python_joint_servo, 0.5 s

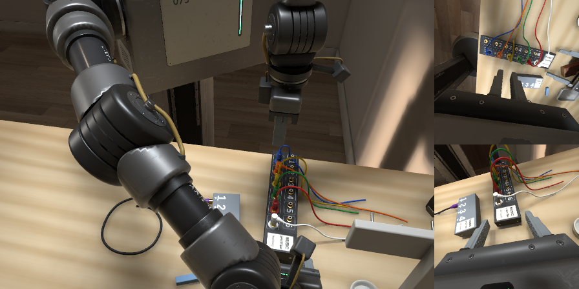R joints 92 6 -140 44 -14 94 -143, 569 -84 37, -67 52 -53, 61 79 0, 77. L joints 122 2 -103 110 -67 26 72, 416 3 157, 0 0 -100, 79 -61 0, 17. Torso joints 601. Base. Camera 798 -320 586, -65 33 -68, 46 89 0
right.servo_j([1.609, 0.097, -2.438, 0.765, -0.251, 1.632, -2.503])
right.gripper.move(0.077)
left.servo_j([2.132, 0.026, -1.793, 1.921, -1.175, 0.452, 1.265])
left.gripper.move(0.017)
torso.move(0.601)
base.move(0.000, 0.000, 0.000)

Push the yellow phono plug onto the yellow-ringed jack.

right.servo_j([1.654, 0.133, -2.483, 0.725, -0.214, 1.734, -2.496])
left.servo_j([2.210, 0.064, -1.718, 1.968, -1.206, 0.547, 1.299])
torso.move(0.600)
